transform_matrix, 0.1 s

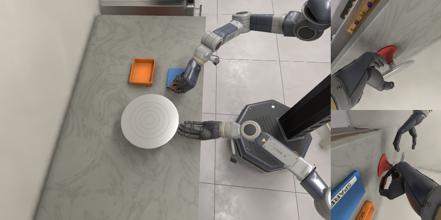R 647 -147 927, 80 -10 -58, 13 99 0, 23, tips 16 21 124, 15 72 125, 6 45 62, -10 42 56, -22 42 51. L 661 74 976, 89 -35 28, -25 12 96, 63, tips 15 -9 125, 21 -86 126, 3 -86 126, -12 -87 122, -28 -88 109. Base. Camera 721 321 1757, 0 -40 -92, -98 19 -8
right matrix: -0.580 0.126 0.805 0.647 0.075 0.992 -0.102 -0.147 -0.811 0.001 -0.585 0.927; gripper: 0.023; thumb: 0.016 0.021 0.124; index: 0.015 0.072 0.125; middle: 0.006 0.045 0.062; ring: -0.010 0.042 0.056; little: -0.022 0.042 0.051
left matrix: 0.374 -0.252 0.893 0.661 0.927 0.120 -0.355 0.074 -0.017 0.960 0.278 0.976; gripper: 0.063; thumb: 0.015 -0.009 0.125; index: 0.021 -0.086 0.126; middle: 0.003 -0.086 0.126; ring: -0.012 -0.087 0.122; little: -0.028 -0.088 0.109
base: 0.000 0.000 0.000

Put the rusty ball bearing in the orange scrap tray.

right matrix: -0.586 0.187 0.788 0.677 0.119 0.982 -0.144 -0.179 -0.802 0.009 -0.598 0.937; gripper: 0.007; thumb: 0.016 0.036 0.121; index: 0.017 0.058 0.122; ring: -0.011 0.042 0.056; little: -0.022 0.042 0.050
left matrix: 0.373 -0.254 0.892 0.620 0.928 0.121 -0.354 0.091 -0.018 0.960 0.280 0.986; gripper: 0.096; thumb: 0.015 0.012 0.123; index: 0.021 -0.105 0.124; middle: 0.004 -0.106 0.125; ring: -0.012 -0.104 0.122; little: -0.028 -0.100 0.104
